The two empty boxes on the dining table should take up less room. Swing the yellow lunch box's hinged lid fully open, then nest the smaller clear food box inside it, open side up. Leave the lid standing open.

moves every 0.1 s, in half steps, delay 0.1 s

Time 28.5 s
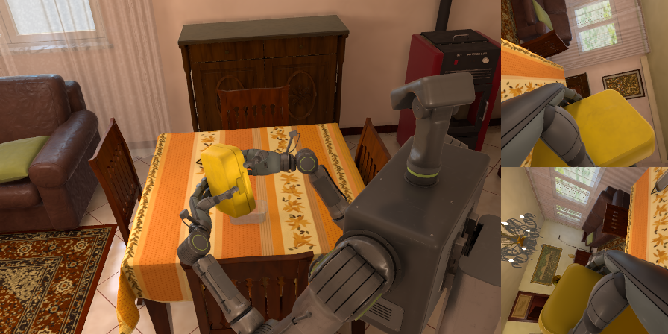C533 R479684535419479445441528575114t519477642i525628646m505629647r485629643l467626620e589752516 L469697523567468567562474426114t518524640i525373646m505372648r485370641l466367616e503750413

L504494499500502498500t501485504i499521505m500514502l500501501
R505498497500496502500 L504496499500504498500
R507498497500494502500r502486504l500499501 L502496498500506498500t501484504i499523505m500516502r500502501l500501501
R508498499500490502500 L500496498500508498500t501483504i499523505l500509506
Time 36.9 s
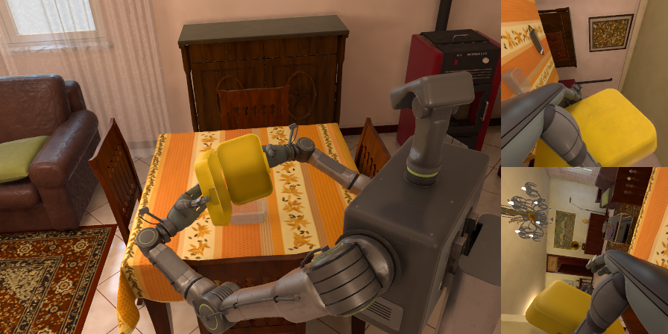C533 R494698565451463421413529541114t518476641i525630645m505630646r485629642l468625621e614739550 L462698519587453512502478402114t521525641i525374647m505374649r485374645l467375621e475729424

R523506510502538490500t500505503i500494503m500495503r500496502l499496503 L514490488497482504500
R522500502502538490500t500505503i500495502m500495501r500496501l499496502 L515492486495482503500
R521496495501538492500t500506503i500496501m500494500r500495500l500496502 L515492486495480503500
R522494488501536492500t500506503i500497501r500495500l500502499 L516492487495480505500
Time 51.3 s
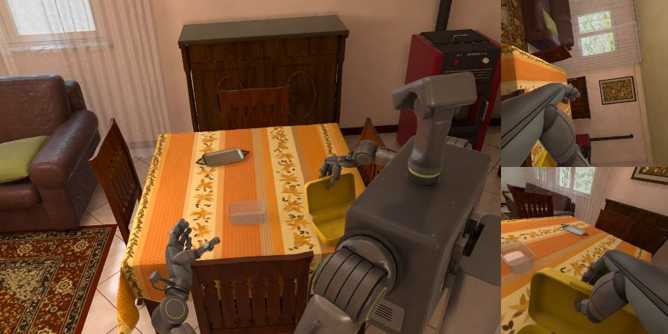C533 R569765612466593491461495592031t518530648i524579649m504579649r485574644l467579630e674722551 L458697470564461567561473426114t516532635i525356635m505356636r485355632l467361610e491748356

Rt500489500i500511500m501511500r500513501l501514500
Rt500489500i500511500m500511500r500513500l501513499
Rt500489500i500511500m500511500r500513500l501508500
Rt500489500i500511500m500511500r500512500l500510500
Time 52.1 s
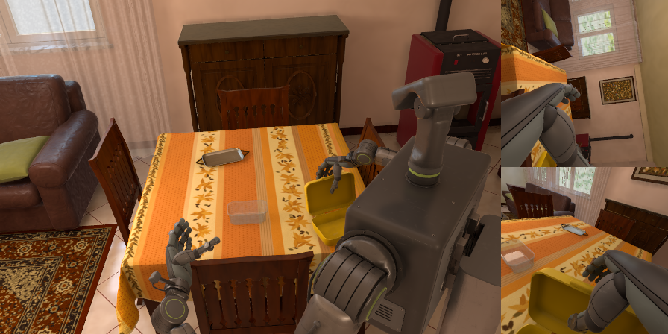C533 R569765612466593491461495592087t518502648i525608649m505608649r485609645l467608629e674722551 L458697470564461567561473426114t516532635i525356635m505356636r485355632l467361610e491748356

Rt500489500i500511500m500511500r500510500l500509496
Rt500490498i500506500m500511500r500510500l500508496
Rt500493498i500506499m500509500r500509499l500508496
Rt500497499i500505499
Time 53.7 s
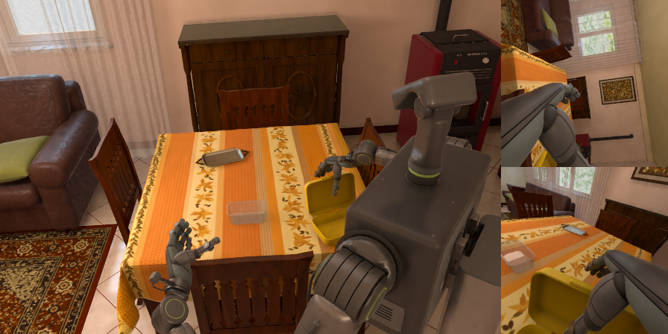C533 R569765612466593491461495592114t518486646i525625648m505625649r485626644l466624622e674722551 L458697470564461567561473426114t516532635i525356635m505356636r485355632l467361610e491748356

R503496494
R503496492
R504496490
R504496490
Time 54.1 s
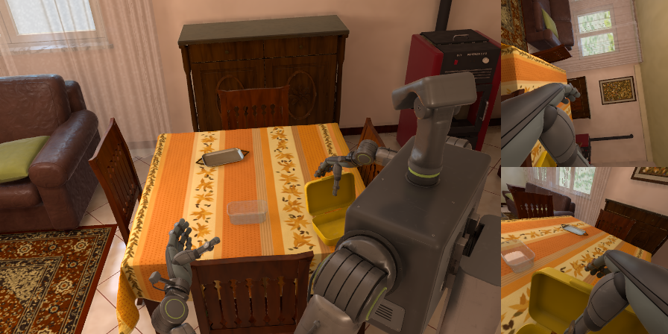C533 R569765612466593491461495592114t518486646i525625648m505625649r485626644l466624622e674722550 L458697470564461567561473426114t516532635i525356635m505356636r485355632l467361610e491748356

R504494490
R501480494
R496464497
R493440503
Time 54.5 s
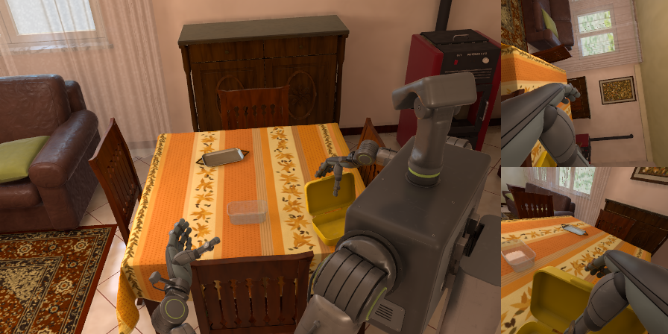C533 R570764611465593491461495592114t518486646i525625648m505625649r485626644l466624622e675721551 L458697470564461567561473426114t516532635i525356635m505356636r485355632l467361610e491748356

R489422506
R474414508500502500500
R453420504500506500500
R419438498500510500500
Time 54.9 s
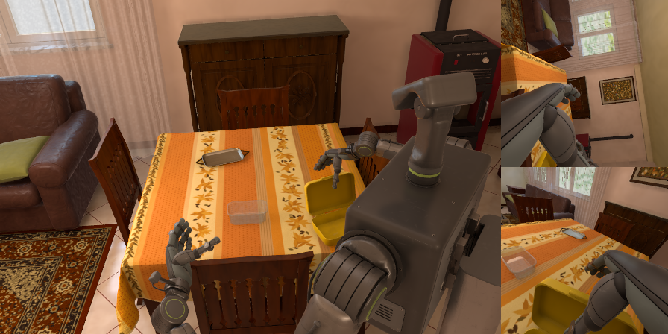C533 R567753612465593491461495592114t518486646i525625648m505625649r485626644l466624622e674714558 L458697470564461567561473426114t516532635i525356635m505356636r485355632l467361610e491748356

R390458493502514500500
R366474489502518500500
R356484488502520502500
R352492485502520502500
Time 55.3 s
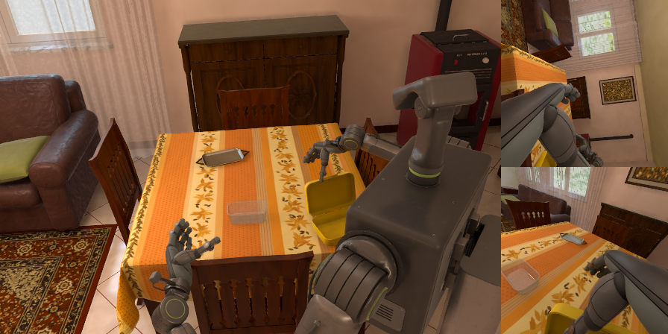C533 R550746612465593494469494595114t518486646i525625648m505625649r485626644l466624622e650727559 L458697470564461567561473426114t516532635i525356635m505356636r485355632l467361610e491748356

R352500485502520502500
R354512485504520501500
R356522486504520501500
R358536486504520501500
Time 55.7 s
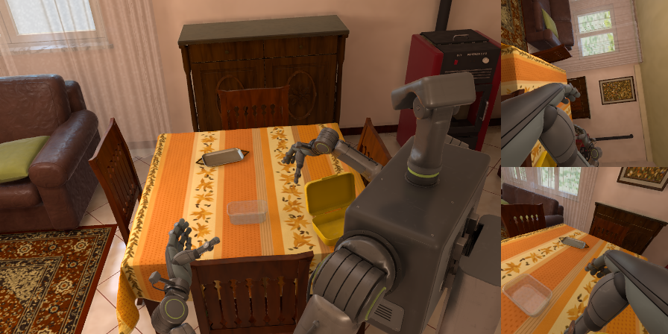C533 R527747611463593499480493598114t518486646i525625648m505625649r485626644l466624622e619739552 L458697470564461567561473426114t516532635i525356635m505356636r485355632l467361610e491748355

R360546486502520500500
R364554487502518500500
R368560488504518503500
R376560489504518503500
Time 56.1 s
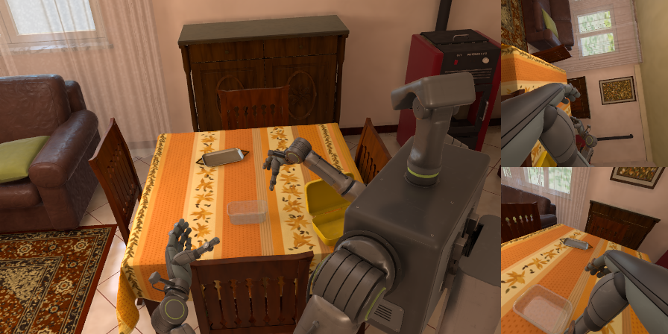C533 R504754609463593503490493599114t518486646i525625648m505625649r485626644l466624622e594741541 L458697470564461567561473426114t516532635i525356635m505356636r485355632l467361610e491748355

R388558489504516503500
R410546491504514501500
R434534493
R464520498502506500500
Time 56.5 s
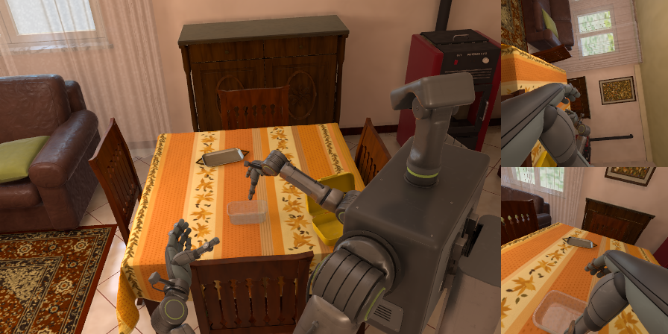C533 R486763608463593507499492600114t518486646i525624648m505625649r485626644l466624622e578739535 L458697470564461567561473426114t516532635i525356635m505356636r485355632l467361610e491748355

R486510500
hold
hold
hold
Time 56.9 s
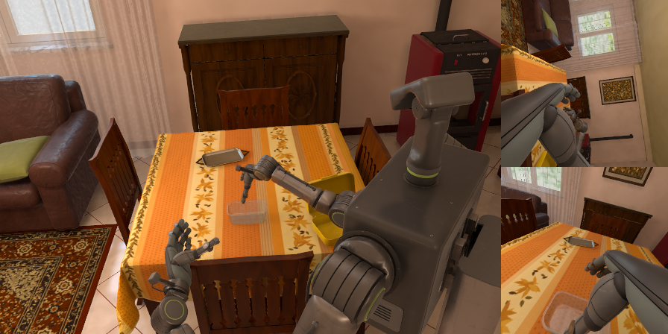C533 R483764608463593508501491600114t518486646i525624648m505625649r485626644l466624622e576738534 L458697470564461567561473426114t516532635i525356635m505356636r485355632l467361610e491748355

hold
hold
hold
R504500503
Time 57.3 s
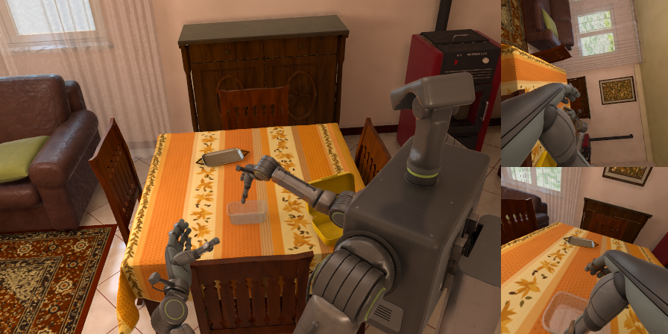C533 R483765608463593508501491600114t518486646i525624648m505625649r485626644l466624622e576739534 L458697470564461567561473426114t516532635i525356635m505356636r485355632l467361610e491748355

hold
hold
R504498501
hold
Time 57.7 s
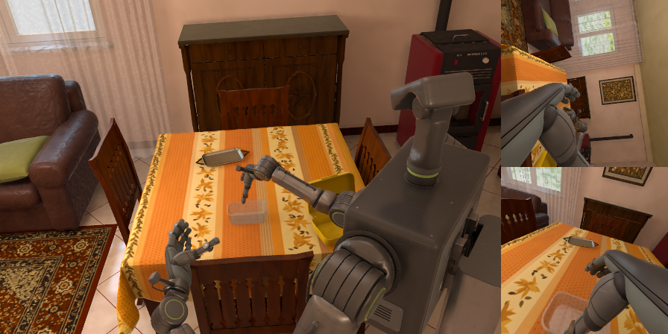C533 R483765608463592508501491600114t518486646i525624648m505625649r485626644l466624622e576738534 L458697470564461567561473426114t516532635i525356635m505356636r485355632l467361610e491748355

hold
hold
hold
hold
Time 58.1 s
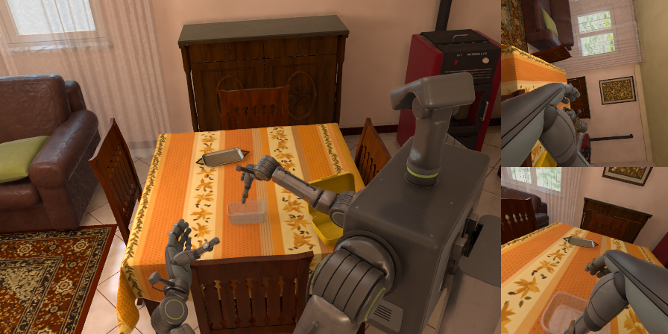C533 R483765608463592508501491600114t518486646i525624648m505625649r485626644l466624622e576739534 L458697470564461567561473426114t516532635i525356635m505356636r485355632l467361610e491748355

hold
hold
R502512498
R505530495
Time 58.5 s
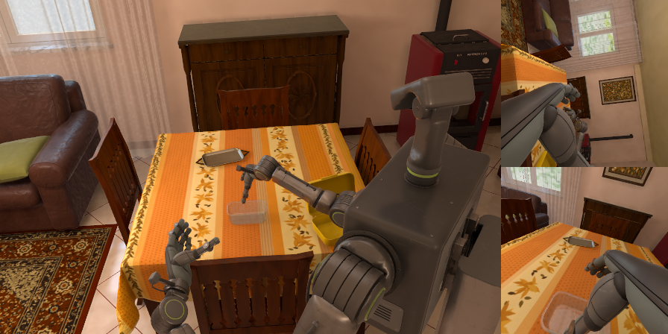C533 R483765608463592508501491600114t518486646i525624648m505625649r485626644l466624622e576739534 L458697470564461567561473426114t516532635i525356635m505356636r485355632l467361610e491748355

R506560491
R506580489
R506590491
R505590493
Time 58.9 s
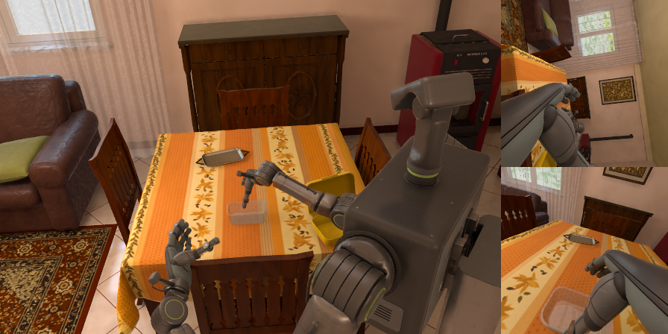C533 R483774607463593508500491600114t518486646i525624648m505625649r485626644l466624622e577741531 L458697470564461567561473426114t516532635i525356635m505356636r485355632l467361610e491748355

R507576497
R505558497
R504534499
hold
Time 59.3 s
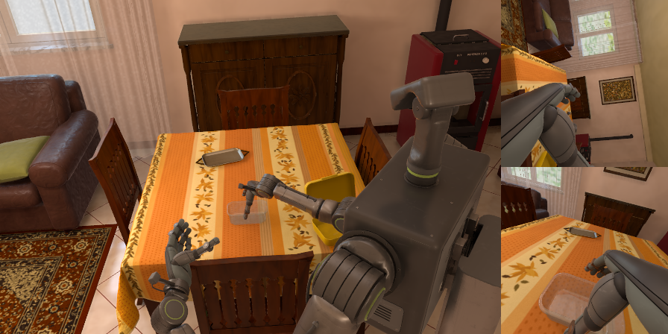C533 R484786607463593508500491600114t518486646i525624648m505625649r485626644l466624622e578742529 L458697470564461567561473426114t516532635i525356635m505356636r485355632l467361610e491748355

R502504498
hold
hold
hold
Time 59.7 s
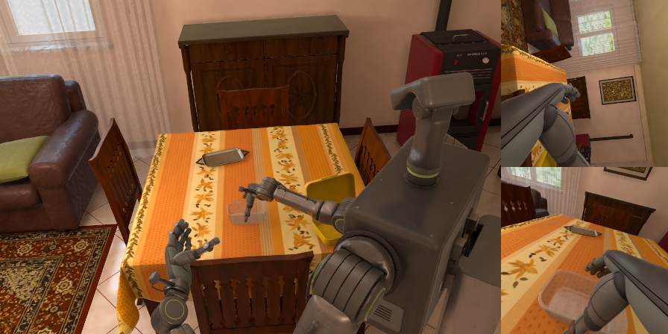C533 R484788606463592508501491600114t518486646i525624648m505625649r485626644l466624622e578742529 L458697470564461567561473426114t516532635i525356635m505356636r485355632l467361610e491748355

hold
Rt500508502i500498501m500497500r500498501l500498501
Rt500512502i500495501m500494500r500495501l500495503
Rt500514501i500492501m500491500r500492500l500493504
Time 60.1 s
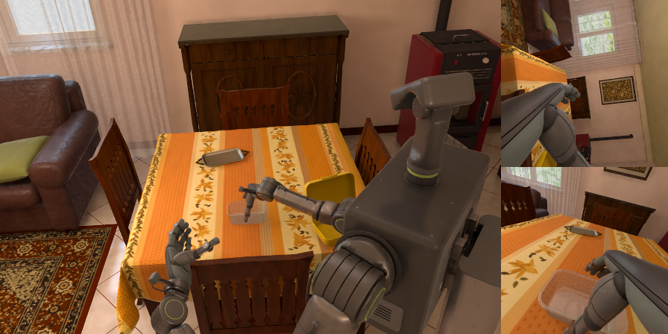C533 R484788606463593508501491600114t518491648i525623649m505623649r485625645l466622623e578742529 L458697470564461567561473426114t516532635i525356635m505356636r485355632l467361610e491748355

Rt500512500i500492500m500490500r500490500l501494503
Rt500496500i501495498m500490500r500490500l501494503
Ri501508498m500490500r500490500l501493503
Ri500510499m500489500r500490500l500502499
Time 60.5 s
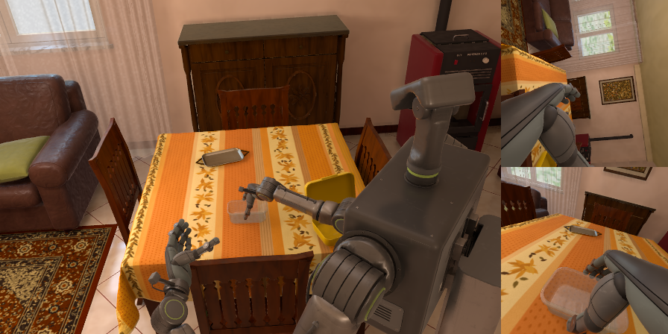C533 R484788606463593508501491600096t518497648i525612650m505611649r485612645l467614627e578742529 L458697470564461567561473426114t516532635i525356635m505356636r485355632l467361610e491748355

Rt500503500i500498499m500501500r500497500l499500500
Rt500510501i500489500l500499500
Rt500514501i500490500m500502500l500499501
Ri500495500m500498500l500498501
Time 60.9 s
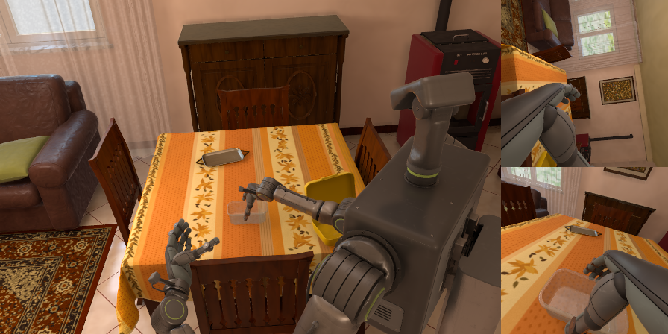C533 R484788606463593508501491600095t519498648i525611649m505610649r485607645l467611628e578742529 L458697470564461567561473426114t516532635i525356635m505356636r485355632l467361610e491748355

Rt499511501i500496501m500496500r500498500l500499501
Ri500495501l500499500
Rl500498501
Rl500498501
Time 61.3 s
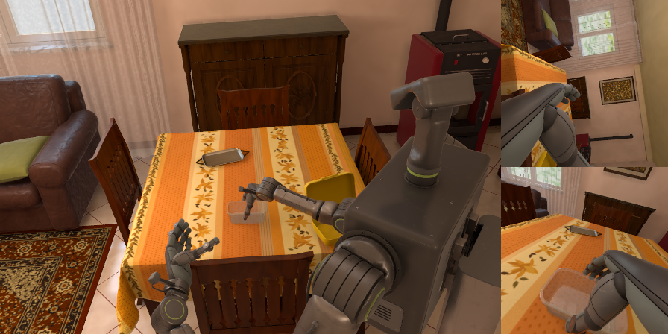C533 R484788607463593508501491600092t519499648i525610650m504609649r485607645l467611628e578742529 L458697470564461567561473426114t516532635i525356635m505356636r485355632l467361610e491748355

Rl500498501
Rl500499500
R503488496
R505474493t498511501l501498501
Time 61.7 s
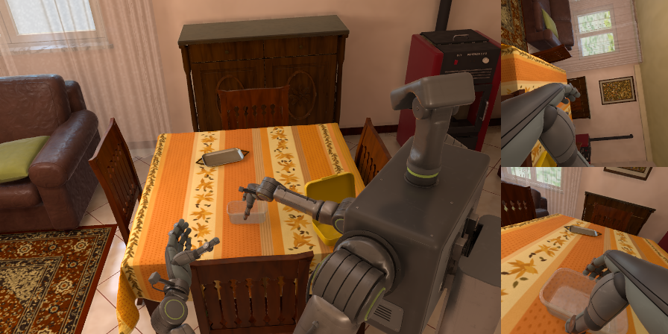C533 R484788607463593508501491600092t519499648i525610650m504609649r485607645l467610628e578742529 L458697470564461567561473426114t516532635i525356635m505356636r485355632l467361610e491748355

R509450485
R517426474
R534416455500496500500t497511501i500497500l500499500
R558422433500492500500l500501500
